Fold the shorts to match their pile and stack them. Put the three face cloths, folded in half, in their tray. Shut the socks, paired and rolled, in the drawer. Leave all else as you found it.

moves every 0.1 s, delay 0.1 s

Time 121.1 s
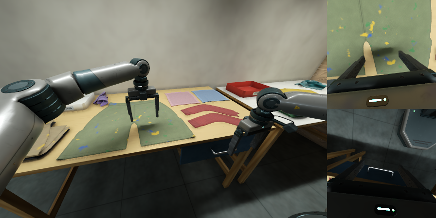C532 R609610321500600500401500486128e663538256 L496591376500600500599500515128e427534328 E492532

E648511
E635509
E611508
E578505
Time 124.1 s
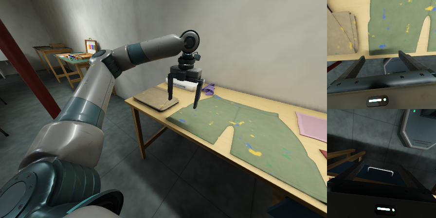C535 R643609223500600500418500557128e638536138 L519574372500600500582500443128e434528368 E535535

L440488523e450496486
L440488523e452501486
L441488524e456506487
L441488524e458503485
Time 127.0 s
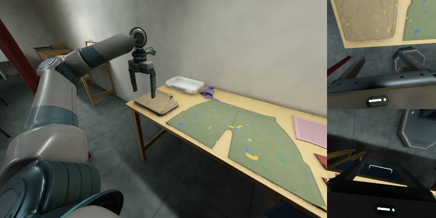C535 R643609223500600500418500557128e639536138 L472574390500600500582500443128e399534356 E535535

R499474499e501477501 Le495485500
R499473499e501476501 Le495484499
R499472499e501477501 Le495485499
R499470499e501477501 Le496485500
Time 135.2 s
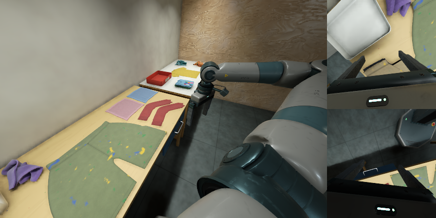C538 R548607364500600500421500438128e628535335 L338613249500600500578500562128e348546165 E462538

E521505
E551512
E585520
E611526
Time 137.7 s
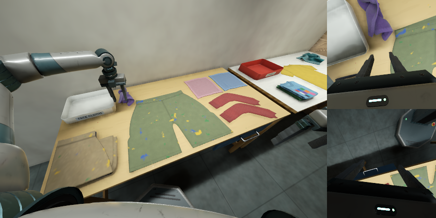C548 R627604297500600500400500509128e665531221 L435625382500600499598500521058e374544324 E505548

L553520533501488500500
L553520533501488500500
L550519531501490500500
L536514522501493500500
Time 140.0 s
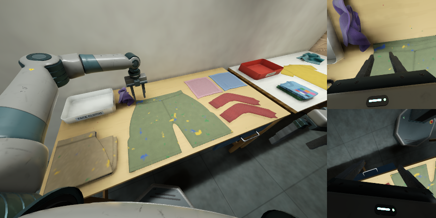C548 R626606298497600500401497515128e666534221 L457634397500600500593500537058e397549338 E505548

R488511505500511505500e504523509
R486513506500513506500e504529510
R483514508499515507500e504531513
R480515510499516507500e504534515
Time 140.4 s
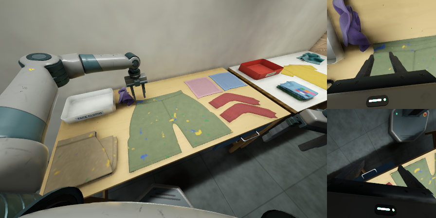C548 R621610300491600501405491529128e667541224 L457634397500600500593500537058e397549338 E505548

R477517511498517508500e503536517
R473518512498518509500e502540519
R470518514497520509500
R467518515496521510500e499541525
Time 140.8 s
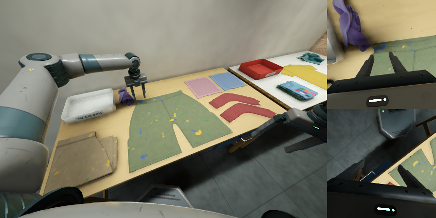C548 R613616304481598501414483548128e667553229 L457634397499600500593500537058e397549338 E505548

R463518517495521510500
R459517518494521510500
R454517519493522511500e493543533
R451515519492522510500e491540536
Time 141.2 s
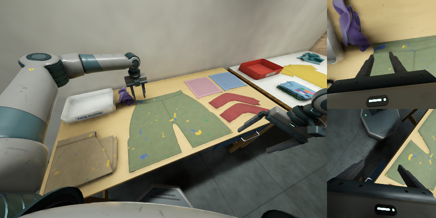C548 R601622310470595500431478569128e666567238 L457634397499600500593500537058e397549338 E505548

R448514520491522510500e488538540
R444512520490522510500e484538544
R441510520488521509500e481537548
R437508519487521508500e478535551
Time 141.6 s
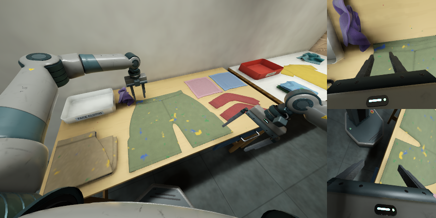C548 R583627317460591498453481586128e662579252 L457634397499600500593500537058e397549338 E505548

R434505518486520507500e474532555
R432503516485520506500e472528555
R430500514484520505500e468525557
R429499511484519504500e464520558
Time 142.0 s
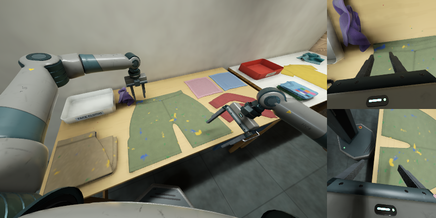C548 R561629323452588493475494597128e653589270 L457634397499600500593500537058e397549338 E505548

R427497509484518502500e461517559
R427495506484518500500e458512559
R427493503483517499500e454508559
R428492499484517497500e452503558
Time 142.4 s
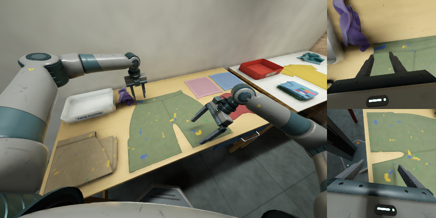C548 R537628325449585486495513599128e639593289 L457634397499600500593500537058e397549338 E505548

R429492496484516495500e449498557
R431492493485516494500e447494554
R434491490486516492500e444490552
R437492486487516491500e444486548
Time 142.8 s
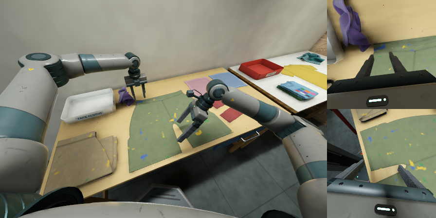C548 R515626324452586480515530594128e622592308 L457634397500600500593500537058e398549338 E505548

R440493484489516489500e444483545
R444494482490516489500e443479541
R448495480492516488500e442477537
R452496479493516487500e444476533
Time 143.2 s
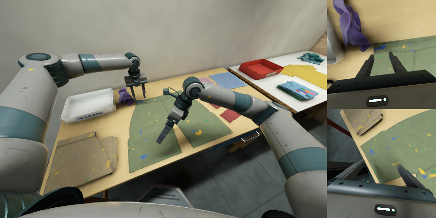C548 R495624319460589477536538585128e603585322 L457634396500600500593500537058e398549338 E505548

R456498478494516487500e442474529
R460500478496516487500e444473525
R464501478497516487500e445472521
R468503478499515487500e447470518
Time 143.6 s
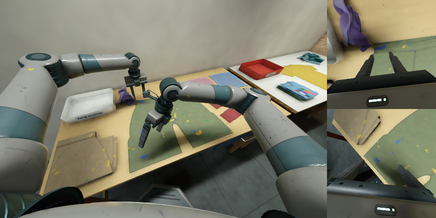C548 R481624312470593478556535575128e584576331 L457634396500600500593500537058e398549338 E505548

R472504479500515487500e447472514
R475505480501515488500e451472511
R479505482502515488500e453474508
R482506483503514489500e455476505
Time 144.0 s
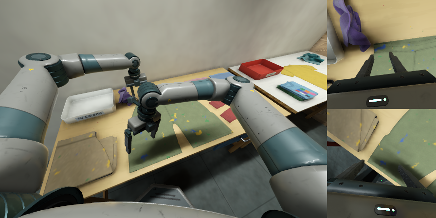C548 R472626305481597483573525563128e567566336 L457634396500600500593500537058e398549338 E505548

R485506484504513490500e458476503
R487507486504513491500e462479501
R489507488505512492500e466481500
R491506489505511493500e469481499
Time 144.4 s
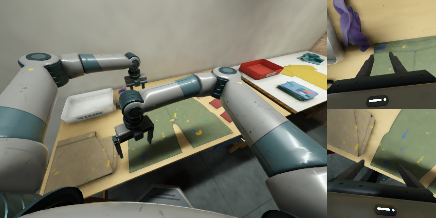C548 R468628301490599490584514552128e553559336 L457634397500600500593500537058e398549338 E505548

R493506490505510494500e472482498
R495505491504509495500e475485497
R496505493504508495500e477488497
R497505494504507496500e481491497
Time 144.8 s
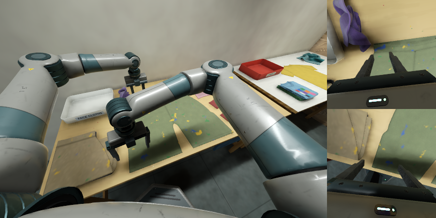C548 R465630298496600496590505543128e544553336 L457634397500600500593500537058e398549338 E505548

R498504495504506497500e484494497
R499503496503504498500e489495498
R500502497502503498500e492495498 Le502500501
hold
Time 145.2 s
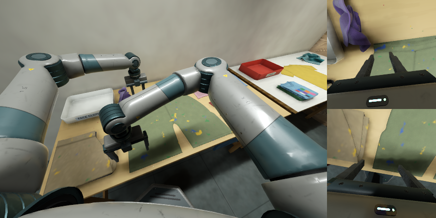C548 R465632297500600499592501538128e539551335 L457635397500600500593500537058e398549338 E505548

hold
hold
R500499499
hold
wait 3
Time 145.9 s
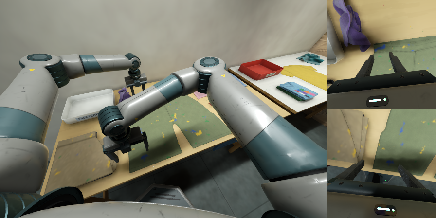C548 R464633297500600500593500537128e538551334 L457635397500600500593500537058e398550338 E505548

R502498498
hold
hold
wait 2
R501512499500500500460 L502509499500499500492
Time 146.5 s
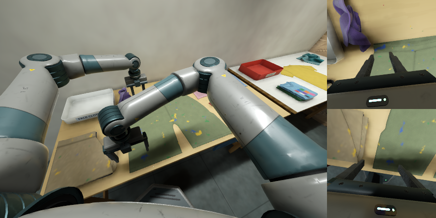C548 R465632297500600500593500537128e539551334 L457635397500600500593500537058e398550338 E505548

R501525499500501500460 L503519498
R501535499501501500460 L503527498
R501535499501501500460 L503528499
R501526499501500501467 L502520499
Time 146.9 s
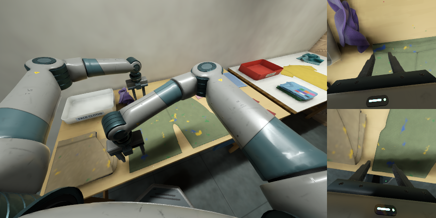C548 R465642297500600500593500537053e538557334 L458643396500600500593500538050e399554338 E505548

hold
hold
R501500499500500500500
hold
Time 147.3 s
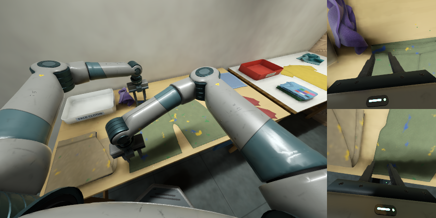C548 R465646297500600501593500537050e538560334 L458645396500600500593500538050e400556339 E505548

R501499499
hold
hold
L502498498
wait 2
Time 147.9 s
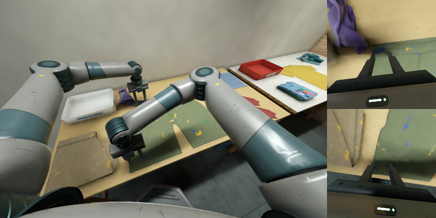C548 R465646297500600500593500537050e538559334 L458646396500600500593500538050e400556339 E505548

hold
L501499499
R501501499 L501500499
R501503499 L501502499
R501504499 L501504499
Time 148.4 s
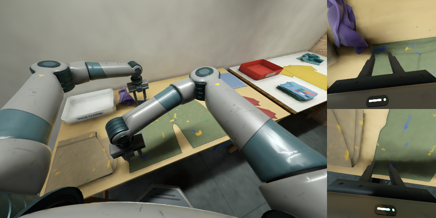C548 R465646297500600500593500537050e538560334 L459646396500600500593500538050e400556339 E505548

R501505499 L500505499
R500505499 L500505499
R500505499 L500504499500500499500
R500504499 L500504499
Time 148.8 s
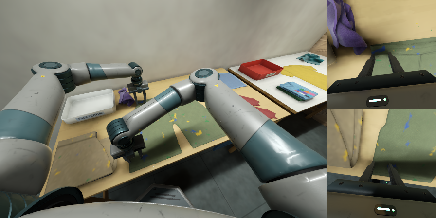C548 R465648297500600500593500537050e538561334 L459648396500600500593500538050e400557339 E505548

R501504499 L500504499
R501505499 L501504499
R501505499 L501504499e504500502
R501505499 L501504499e504502502
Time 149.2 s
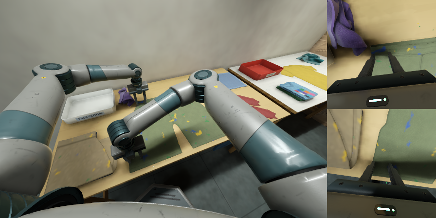C548 R465650297500600500593500537050e538562334 L458649396501600500593499538050e400558339 E505548

R501504499 L501504500e505501502
R501504499 L501504499e503505501
R501505499 L500505499
R501506499 L500506499
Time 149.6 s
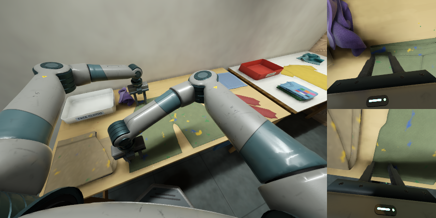C548 R465650297500600501593500537050e538563334 L458650397501600500593499538050e400557339 E505548

R501499499 L501499499
hold
hold
hold
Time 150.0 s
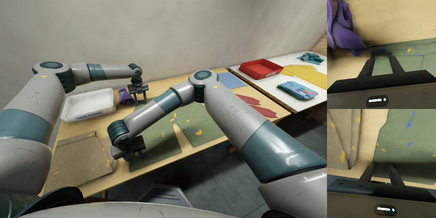C548 R465649297500600500593500537050e538562334 L459649397501600500593499538050e401557339 E505548

hold
hold
L500500499
R501501499 L500501498
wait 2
R501501499500500500492 L501502499500501500492
R502502499 L502502499
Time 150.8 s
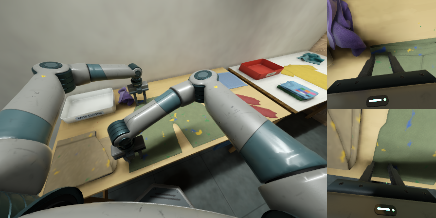C548 R465649297500600501593500537048e538562334 L459649397501600500593499537042e400557339 E505548

R503502500500500500490 L503502500500500500494
R504502500 L504502500
R504502500499500500490 L504502500500500500493
R505501501499500500490 L505502501
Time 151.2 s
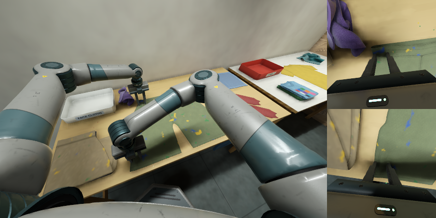C548 R466650298500600501593500537028e539562334 L459649397501600500593499537030e401557340 E505548

R505502500499500500496 L504502501500500500494
R505502501 L505502501
R505502500500500500493 L505502500500500500493
R505502501 L505502500
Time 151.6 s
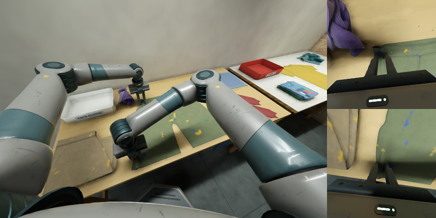C548 R467650298500600500593500537017e540562335 L460649398501600500593499537017e402557340 E505548

R505502501500500500494 L505502500500500500494
R505501501 L505502501
R505502501500500500494 L505502501500500500495
R506502501 L505502501
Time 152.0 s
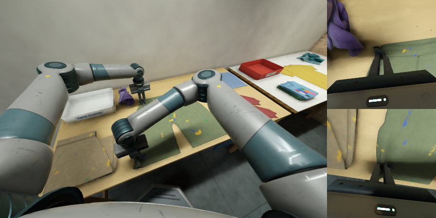C548 R468650298500600500593500537011e541562335 L461649398501600500593499537008e403557340 E505548

R506501501500500500495 L505501501
R506502501500500500495 L505502501
R505502500500500500495 L505502501
hold
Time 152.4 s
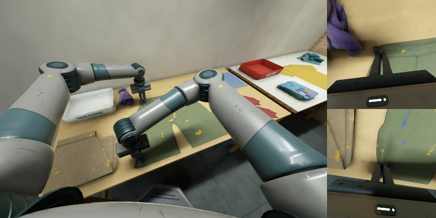C548 R469650299499600500593501537009e543562335 L462649398500600500593500537008e405558341 E505548

hold
hold
L502501500
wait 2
R506491501500499499500 L505496501
R510480502 L508491502
R512471504 L510486503500501501500
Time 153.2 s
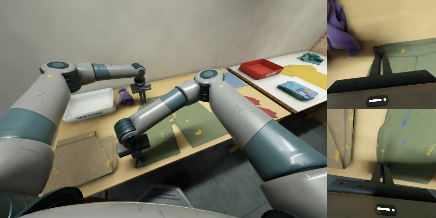C548 R470648299500600500593500537008e544560335 L463649398501600500593500537008e405557341 E505548

R512467504500500499500 L510483503
R513465503 L509481502
R513464503 L507481502501500500500
R513465504 L507480502
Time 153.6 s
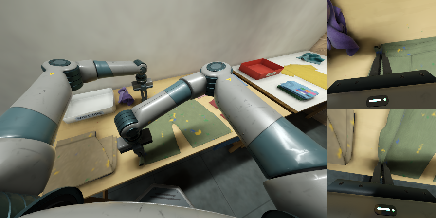C548 R474638300501600500593499537008e548553336 L466644399500600499593501537008e408555342 E505548

R513465504 L508481502
R516465506e522473501 L510481502e509490504
R520464507 L511481503
R523464507 L513480504
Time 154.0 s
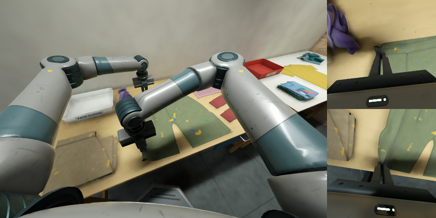C548 R478626302501600500593499537008e555544336 L469638400500600500593500537008e410551342 E505548

R525465508 L513481504
R524470508 L513483503
R524474508 L512486503
R523479507 L512488503
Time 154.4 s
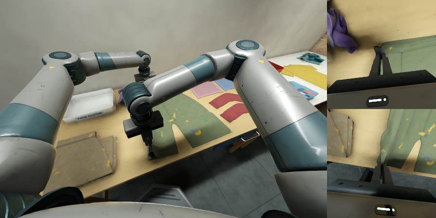C548 R486616305500600500593500537008e564537336 L472633402500600500593500537008e413549343 E505548

R523480508 L512489503
R523481507 L512489504
R523481508 L513489504
R524482508 L513490504
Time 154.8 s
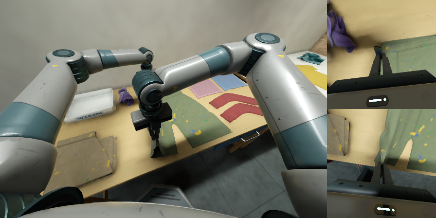C548 R493609308501600500593500537008e573533334 L476629403500600500593500537008e417548344 E505548

R525484509 L514491504
R526486509 L514491504
R527486509 L514492504
R527486509 L514492504
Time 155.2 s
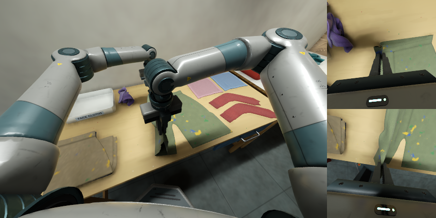C548 R501604312501600500593500537008e583531332 L480627405500600500593500537008e421547345 E505548

R527486509 L515493504
R528489510 L515493504
R529491510 L515494504e522497503
R529492510 L515495504e522499503
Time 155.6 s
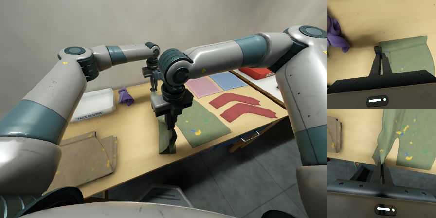C548 R510600315500600500593500537008e594530329 L485625407500600500593500537008e427547346 E505548

R529492510 L515496505e522500502
R529493510 L515496505
R528494510 L514496505
R520495507 L510496503
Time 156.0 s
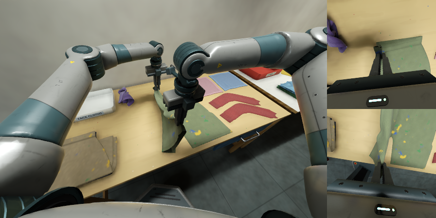C548 R519598319500600500593500537008e604530325 L490624409500600500593500537008e433546347 E505548

hold
L501499499
hold
hold
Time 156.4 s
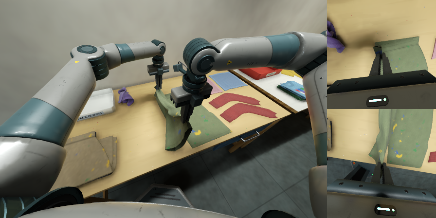C548 R523597320501600500593500537008e607530323 L492623410500600500593500537008e435546347 E505548

L500499499
hold
hold
R499499499
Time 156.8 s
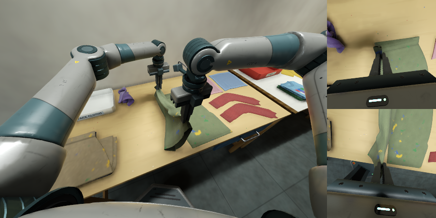C549 R523597320501600500593499537008e607530323 L492623410500600500593500537008e435546347 E505548

hold
hold
hold
hold
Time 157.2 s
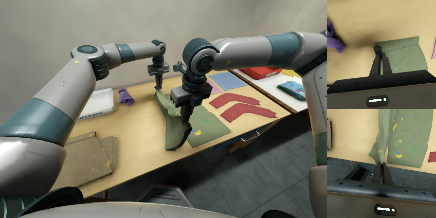C549 R523597321501600500593499537008e607530323 L492623410500600500593500537008e435546347 E505548

hold
hold
hold
hold
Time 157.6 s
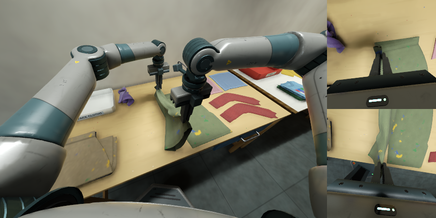C548 R523597321501600500593499537008e607530324 L492623410500600500593500537008e435546347 E505548

hold
hold
hold
hold
hold
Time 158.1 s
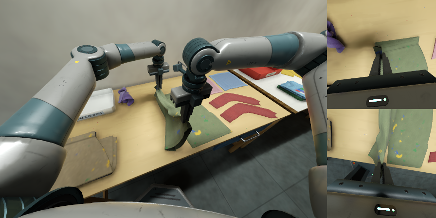C548 R523597321501600500593499537008e607530324 L492623410500600500593500537008e435546347 E505548

hold
R499499499 L499499498
R498499498 L498499498 B501499500
R497499498 L497499498 B501498500
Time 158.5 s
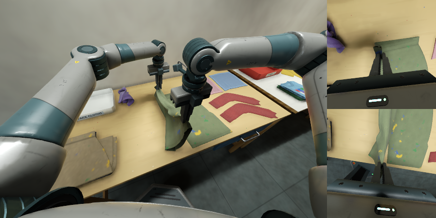C548 R523597321501600500593499537008e607530324 L492623410500600500593500537008e435546347 E505548

R496500497 L496499498 B501497500
R495500497 L496499497 B502496500
R494499496 L494498496 B503495500
R494499497 L493498496 B503495500
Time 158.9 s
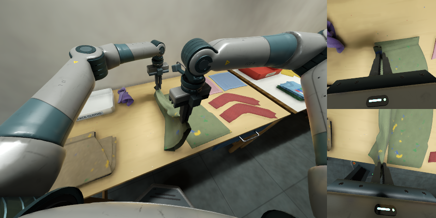C548 R522597320501600500593499537008e605530325 L491623409500600500593500537008e433546347 E505548

R493499496 L492499496 B503494500
R491499495 L491498496 B503493499
R490499494 L490499495 B503493499
R490499495 L489499495 B504492500
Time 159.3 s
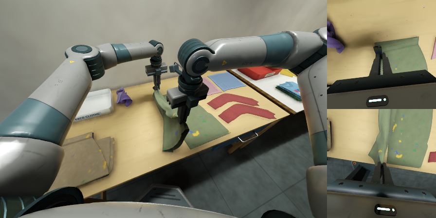C549 R519597319501600500593499537008e603529326 L488623408500600500593500537008e430546346 E505548

R488499495 L487499494 B504491500
R487499495 L487499494 B505491500
R487499493 L487499494 B505491500
R486499493e486495504 L486498494 B505490500
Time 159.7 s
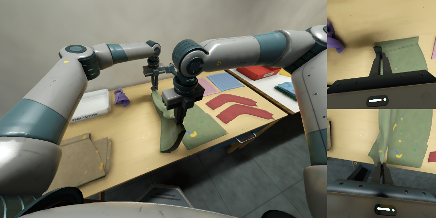C548 R515597318501600500593499537008e598529328 L484623407500600500593500537008e425546346 E505548

R485499493e485497505 L485499493 B505489499
R485499492e484497505 L485498492 B506488499
R484499492 L484498492 B506487500
R483499492 L483499492 B506487500
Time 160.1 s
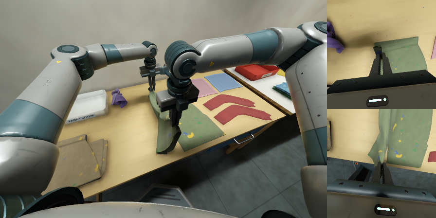C548 R510598316501600500593499537008e593527329 L479623405500600500593500537008e419545345 E505548

R483499492 L482499492 B506487500
R482499491 L482498491 B507487499
R481499492 L481498491e485496496 B507486499
R481499492 L481499492e484496495 B507486499
